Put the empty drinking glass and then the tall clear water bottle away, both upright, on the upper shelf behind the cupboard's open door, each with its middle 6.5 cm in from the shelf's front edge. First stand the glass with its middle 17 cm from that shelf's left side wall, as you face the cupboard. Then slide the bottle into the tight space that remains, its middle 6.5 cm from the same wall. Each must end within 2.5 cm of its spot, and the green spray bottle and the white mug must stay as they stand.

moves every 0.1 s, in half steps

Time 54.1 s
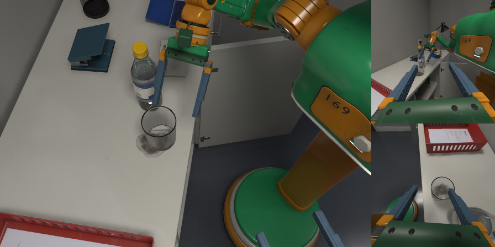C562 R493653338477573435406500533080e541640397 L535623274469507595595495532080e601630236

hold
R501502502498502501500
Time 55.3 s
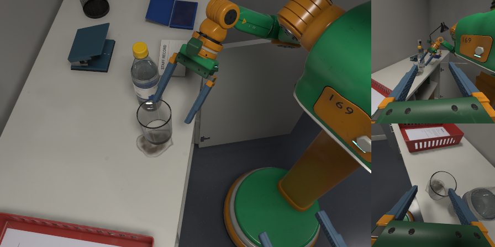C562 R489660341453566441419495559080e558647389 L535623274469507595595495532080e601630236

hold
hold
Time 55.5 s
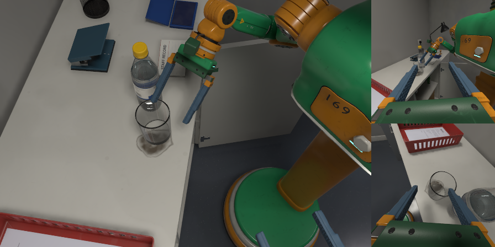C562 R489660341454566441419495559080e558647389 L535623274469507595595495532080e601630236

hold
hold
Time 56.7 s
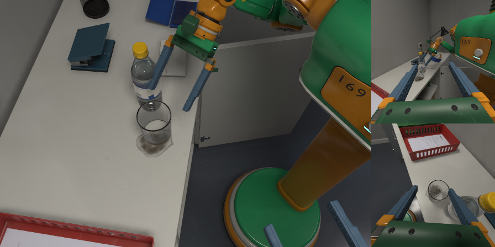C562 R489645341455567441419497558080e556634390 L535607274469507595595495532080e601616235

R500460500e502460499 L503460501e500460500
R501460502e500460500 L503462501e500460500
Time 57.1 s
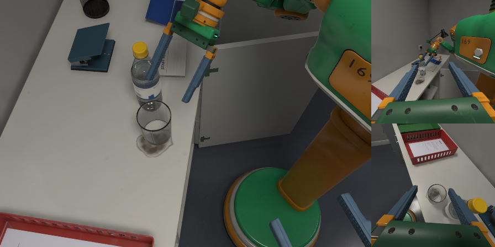C562 R489637341455567441419497558080e557625390 L535598274469507595595495532080e601608235

R503458501e500458500 L501458502e498458501
R503458501e498458501 L501458502e500458500
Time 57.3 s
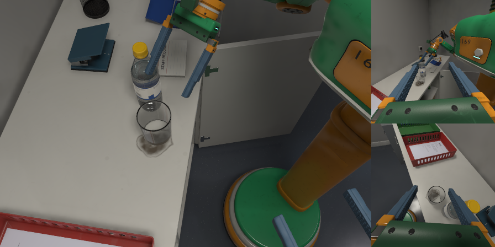C562 R489632341455567441419497558080e557620390 L535594274469507595595495532080e601603235

R503458501e500458500 L503458501e500458500
R503466501e506460498 L503464501e501460502
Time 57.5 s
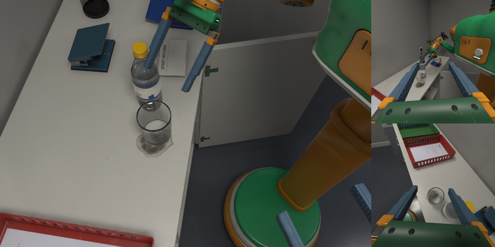C562 R489627341455567441419497558080e557615390 L535589274469507595595495532080e601598235

R503478501e508466494 L503478501e501468502
L503490501
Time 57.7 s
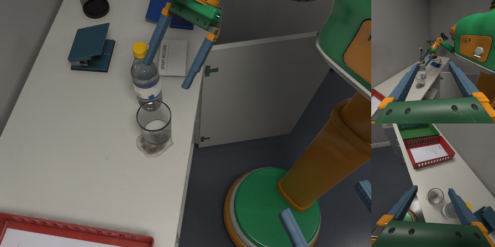C562 R489625341455567441419497558080e558611389 L535587274469507595595495532080e601594236

hold
R500498500
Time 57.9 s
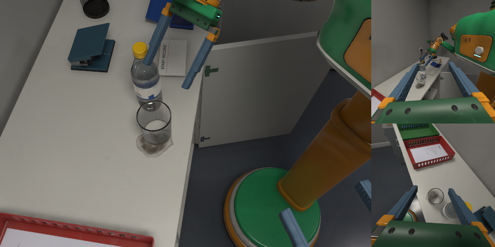C562 R489626341455567441419497559080e558611389 L535587274469507595595495532080e601594236

hold
hold
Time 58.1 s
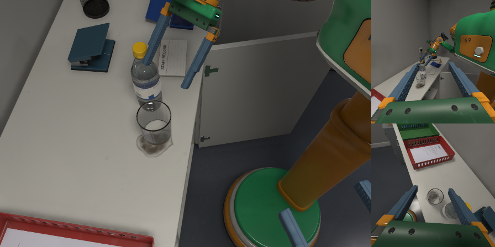C562 R489626341455567441419497558080e557611389 L535587274469507595595495532080e601594236

R482524493503504497500
R460552482508510492500
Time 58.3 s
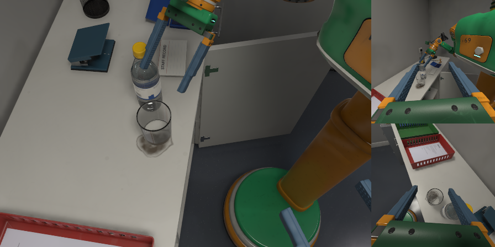C562 R486629340455569443420498560080e556612389 L535587275469507595595495532080e601594236

R457572481509518492500
R470578487506524493500
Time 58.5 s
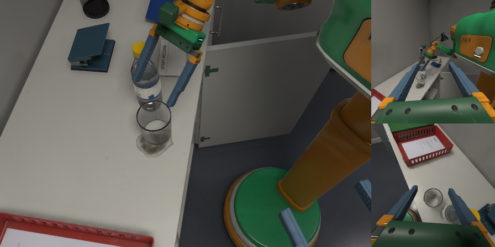C562 R481638337454572448424499566080e552614386 L535587274468507595595495532080e601594236

R503572497501528497500
R535558511497532499500
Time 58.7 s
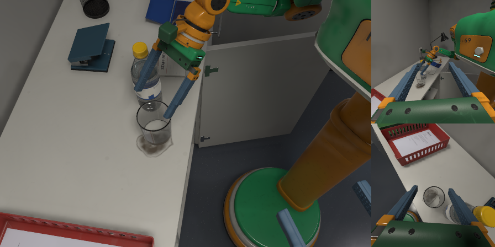C562 R482645337449572453432500573080e557616382 L534587274469507595595495532080e601594236

R550542524496534502500
R551536532496534502500
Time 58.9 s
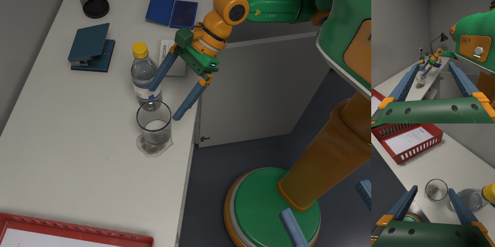C562 R488649341442571459443501582080e568614377 L535587274469507595595495532080e601594236

R538532534498530501500
R523526529499524498500
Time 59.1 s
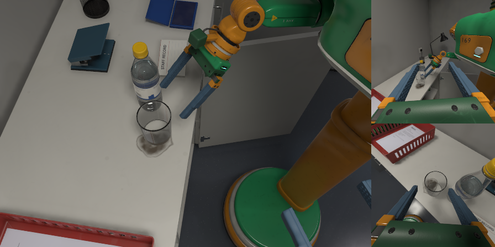C562 R491652344438570465452501588080e577612373 L535587274469507595595495532080e601594236

R512516517499514498500
hold
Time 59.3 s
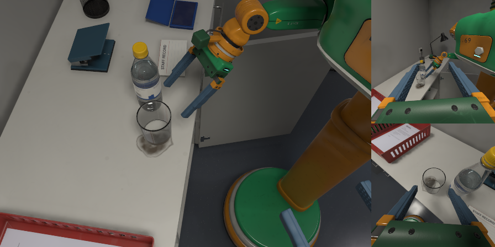C562 R492654345437570468456501590080e580611371 L535587274469507595595495532080e601594236

L501500502
R501500502
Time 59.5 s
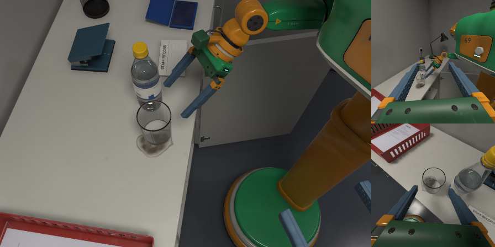C562 R492654345437571468456501590080e580611371 L535587274469507595595495532080e601594236

R498504501
R487526495
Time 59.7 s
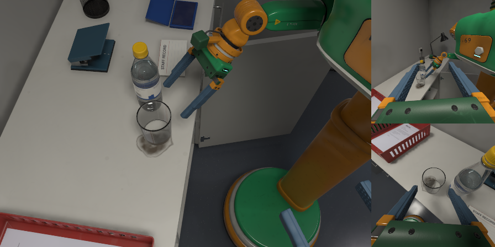C562 R491655345437571468456501590080e580611371 L535587274469507595595495532080e601594236

R476548489
R468554487
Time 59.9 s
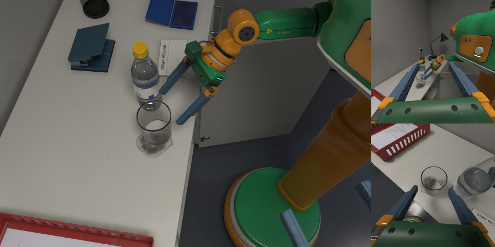C562 R488661343437570467456502590080e576613369 L535587274468507595595495532080e601594236

R466550486
R468544487
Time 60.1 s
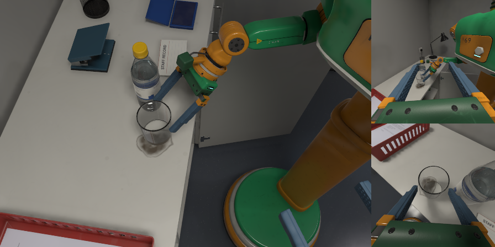C562 R484666342437571467455502589080e572616368 L535587274468507595595495532080e601594236

R471538489
R473536488
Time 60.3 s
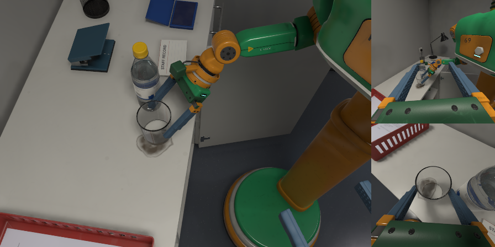C562 R482670340437571467455502589080e568618367 L535587274468507595595495532080e601594236

R471534489
R471532489
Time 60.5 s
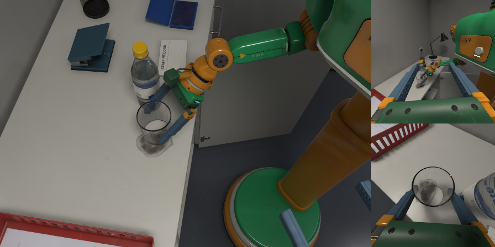C562 R477675338437571467455502589080e564619366 L535587274468507595595495532080e601594236

R476528489
R487516495
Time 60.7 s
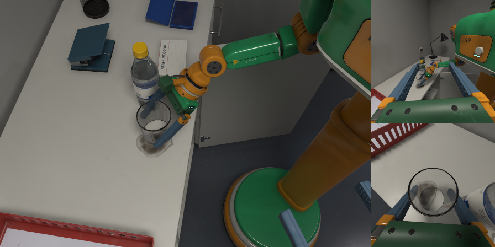C562 R475677337437571467455501589080e561620365 L535587274468507595595495532080e601594236

hold
hold
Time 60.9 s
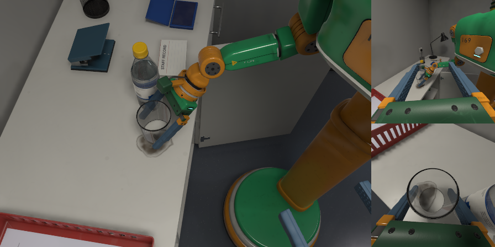C562 R475678337437571467455501589080e560620364 L535587274469507595595495532080e601594236

R501498502500502500494
R501500502
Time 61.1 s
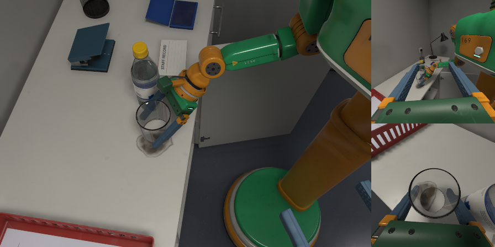C562 R475678337437571468456501590075e560620364 L535587274469507595595495532080e601594236

R501500502500500500494
hold
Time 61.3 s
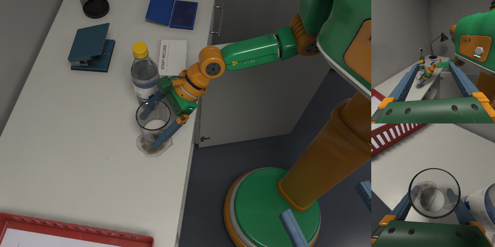C562 R475678337437571468456501590075e560620364 L535587274469507595595495532080e601594236

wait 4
R503500501
hold
hold
R513480501500498500500
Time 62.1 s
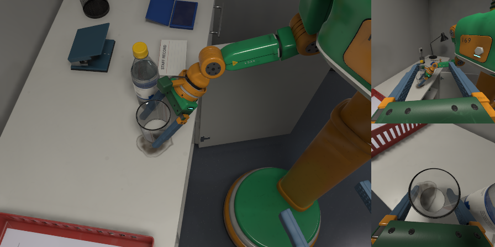C562 R475678337437571468456501590075e560620364 L535587274469507595595495532080e601594236

R527462497500494500500
R553462490500486500500
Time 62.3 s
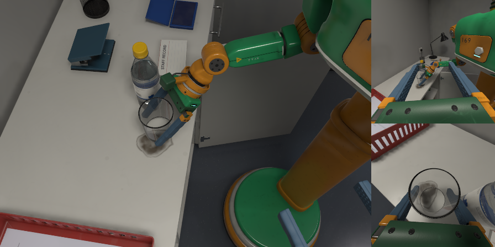C562 R478674337438571467454501589075e564620365 L535587274469507595595495532080e601594236

R581470485498478501500
R599484481498474501500
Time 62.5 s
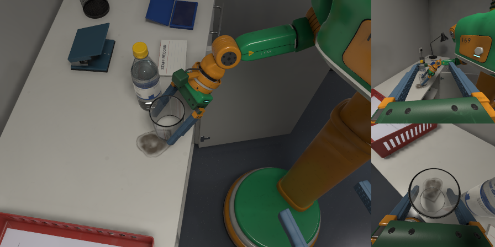C562 R486670335440571462448501585075e570617368 L535587274469507595595495532080e601594236

R605498481500472500500
R604510483499478498500
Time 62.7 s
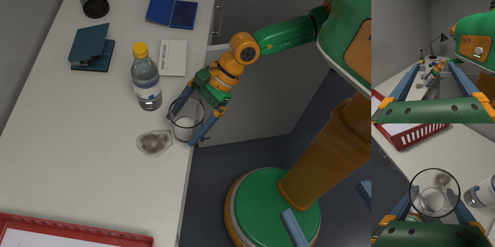C562 R497670334444571457440501580075e577612372 L535587274469507595595495532080e601594236

R595518487497486499500
R577528486497490499500
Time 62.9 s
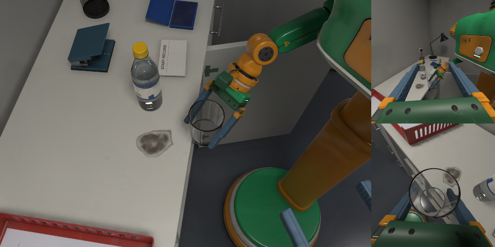C562 R505671332446571455437501577075e583607375 L535587274469507595595495532080e601594236

R560536487499494498500
R536524493
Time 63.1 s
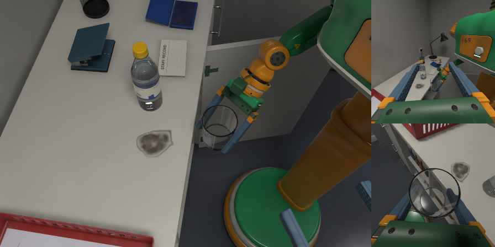C562 R514675330447570453434501576075e584605376 L535587274469507595595495532080e601594236

hold
hold
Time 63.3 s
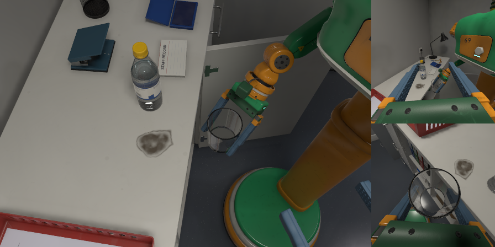C562 R516677330448571453434502575075e584605376 L535587274469507595595495532080e601594236

hold
hold
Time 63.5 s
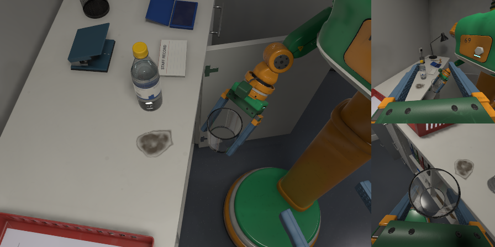C562 R515676330448571452434502575075e584605376 L535587274469507595595495532080e601594236

R501500502
R501504502 L501504502
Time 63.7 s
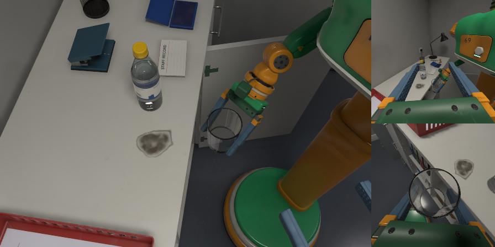C562 R515677330448571452434502575075e584605376 L535587274469507595595495532080e601594236

R501510502e501510497 L501512502e500512500
R503518501e503520497 L502520504e500522500
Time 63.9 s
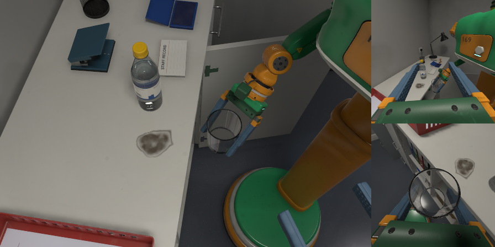C562 R515678330448571452434502575075e584606376 L535589274469507595595495532080e601595236

R503524501e504528498 L503526503e500528500
R501532502e502534499 L503532501e500534500
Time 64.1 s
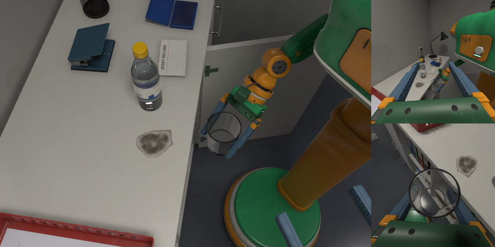C562 R515682330448571453434502575075e584609375 L535592274469507595595495532080e601598236

R501540502e500540500 L503540501e500540500
R501544502e496542502 L501546502e500542500
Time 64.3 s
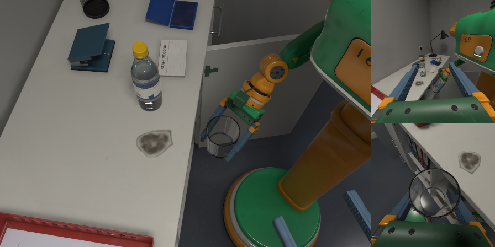C562 R515685330448571453434502575075e584613375 L535596274469507595595495532080e601603236

R501548502e494544502 L501550502e501544502
R501546502e496542502 L501548502e501544502
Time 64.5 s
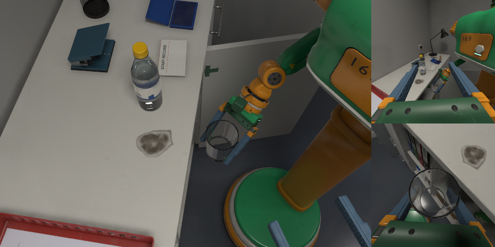C562 R515691330448571452434502575075e583618376 L535602274468506595595495532080e601608236

R503540503e500540500 L502540504e500540500
R503538501e502540499 L503538503e500540500
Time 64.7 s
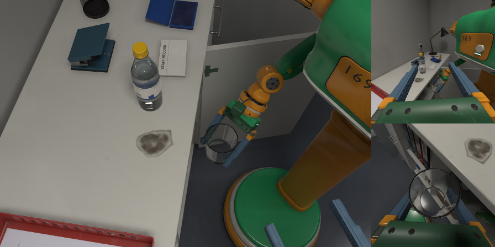C562 R516697330448571453434502575075e583623376 L535607274469507595595495532080e601612236

R503538501e502540499 L503540501e500540500
R501540502e500540500 L501540502e500540500
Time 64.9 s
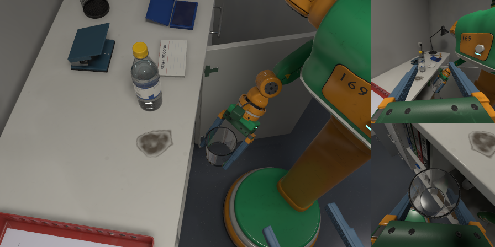C562 R516700330448571452434502575075e583627376 L535611274469507595595495532080e601617236

R501538502e502540499 L501538502e500540500
R501538502e502540499 L501540502e500540500
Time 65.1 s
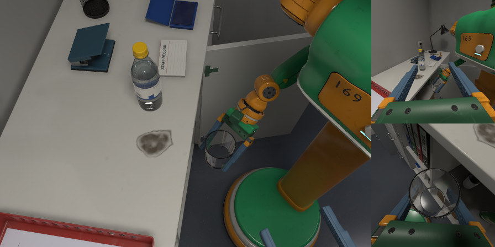C562 R515706330448571452434502575075e583632376 L535616274469507595595495532080e601621236

R501538502e502540499 L502540504e500540500
R503542501e500540500 L503542503e500542500
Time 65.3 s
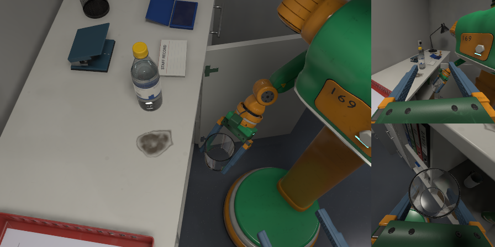C562 R515710330448571453434502575075e583636376 L535621274469507595595495532080e601626236

R503540501e500540500 L503540501e500540500
R501536502e502538499 L501538502e499538498
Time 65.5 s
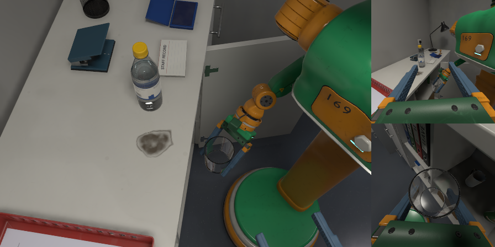C562 R516715330448571452434502575075e583641376 L535625274469507595595495532080e601630236

R501540502e500540500 L501540502e500540500
R501540502e500540500 L501540502e500540500
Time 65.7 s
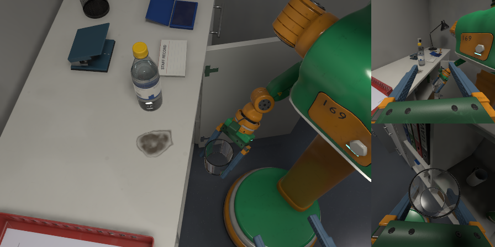C562 R516718330448571453434502575075e583645376 L535629274469507595595495532080e601634236

R501536502e502538499 L501538502e500540500
R502534504e502536499 L503536501e500538500
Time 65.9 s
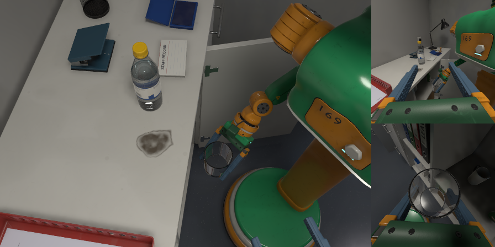C562 R515722330448571452434502575075e583650376 L535633274468507595595495532080e601639236

R503536501e502536499 L503536503e500538500
R503540501e500538500 L502538504e500538500
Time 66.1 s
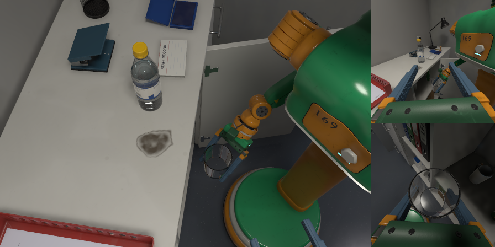C562 R516728330448571453434502575075e584654376 L535638274469507595595495532080e601643236

R501538502e500538500 L501538502e500538500
R501536502e501538502 L500538500e500538500
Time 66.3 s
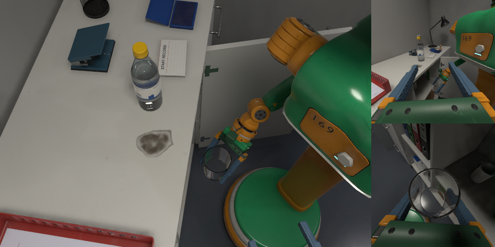C562 R515732330448571452434502575075e583658376 L535643274469507595595495532080e601647236

R501538502e502540499 L501540502e500540500
R501538502e502540499 L503538501e500540500
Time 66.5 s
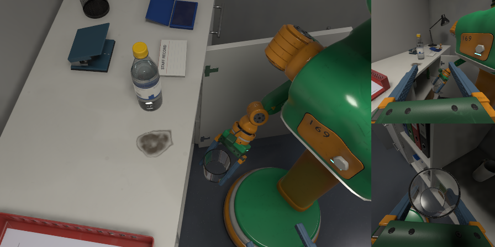C562 R515736330448571452434502575075e583663376 L535647274469507595595495532080e601652236

R501538502e500540500 L503540501e500540500
R503540501e500540500 L501542502e500540500
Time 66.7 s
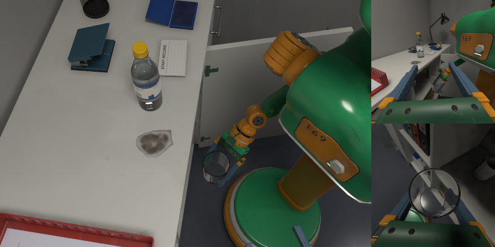C562 R515741330448571452434502575075e583667376 L535652274469507595595495532080e601656236

R503538501e502538499 L501538502e500540500
R501540502e500540500 L501540502e500540500
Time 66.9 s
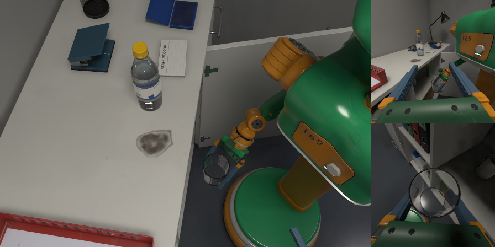C562 R516744330448571453434502575075e584671376 L535655274468507595595495532080e601661236

R501540502e500540500 L502540504e500540500
R501536502e502538499 L503536501e500538500
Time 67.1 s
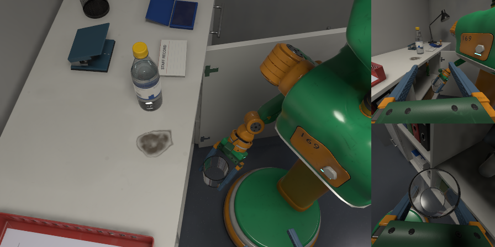C562 R516750330448571452434502575075e583676376 L535660274469507595595495532080e601665236

R501530502e506536498 L503532501e499536498
R501524502e508532499 L501526502e499532498
